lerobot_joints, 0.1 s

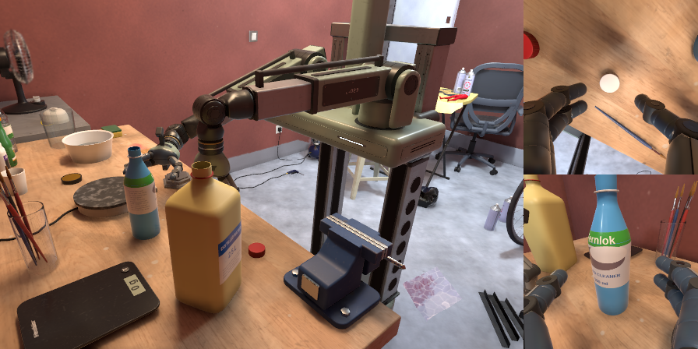R joints 8 69 104 97 -56 -21, 698 -61 130, 67 74 -11, 74 -67 0, 104, tips 0 -61 146, 12 60 147, -12 60 147. L joints -8 88 135 0 -87 132, 600 88 76, 1 0 -100, 55 -84 0, 56, tips 0 37 145, 12 -36 146, -12 -36 146. Torso joints 715. Camera 982 761 529, -56 -71 -43, -79 62 1
{"right_j1.pos": 8.3, "right_j2.pos": 68.9, "right_j3.pos": 104.1, "right_j4.pos": 96.9, "right_j5.pos": -56.1, "right_j6.pos": -21.3, "right_grip.pos": 82, "right_thumb_x.pos": 0.0, "right_thumb_y.pos": -61.0, "right_thumb_z.pos": 145.7, "right_index_x.pos": 11.5, "right_index_y.pos": 60.0, "right_index_z.pos": 146.6, "right_middle_x.pos": -11.5, "right_middle_y.pos": 60.0, "right_middle_z.pos": 146.6, "left_j1.pos": -8.4, "left_j2.pos": 87.5, "left_j3.pos": 135.3, "left_j4.pos": 0.0, "left_j5.pos": -87.2, "left_j6.pos": 131.8, "left_grip.pos": 44, "left_thumb_x.pos": 0.0, "left_thumb_y.pos": 37.1, "left_thumb_z.pos": 145.3, "left_index_x.pos": 11.5, "left_index_y.pos": -35.7, "left_index_z.pos": 146.2, "left_middle_x.pos": -11.5, "left_middle_y.pos": -35.7, "left_middle_z.pos": 146.2, "t1.pos": 715.0}

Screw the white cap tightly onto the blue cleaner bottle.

{"right_j1.pos": 6.0, "right_j2.pos": 69.0, "right_j3.pos": 117.6, "right_j4.pos": 97.9, "right_j5.pos": -54.0, "right_j6.pos": -21.6, "right_grip.pos": 74, "right_thumb_x.pos": 0.0, "right_thumb_y.pos": -55.0, "right_thumb_z.pos": 145.7, "right_index_x.pos": 11.5, "right_index_y.pos": 55.0, "right_index_z.pos": 146.6, "right_middle_x.pos": -11.5, "right_middle_y.pos": 55.0, "right_middle_z.pos": 146.6, "left_j1.pos": -8.3, "left_j2.pos": 85.4, "left_j3.pos": 137.1, "left_j4.pos": 0.0, "left_j5.pos": -85.1, "left_j6.pos": 131.6, "left_grip.pos": 36, "left_thumb_x.pos": 0.0, "left_thumb_y.pos": 31.6, "left_thumb_z.pos": 144.8, "left_index_x.pos": 11.5, "left_index_y.pos": -31.2, "left_index_z.pos": 146.2, "left_middle_x.pos": -11.5, "left_middle_y.pos": -31.2, "left_middle_z.pos": 146.2, "t1.pos": 715.0}
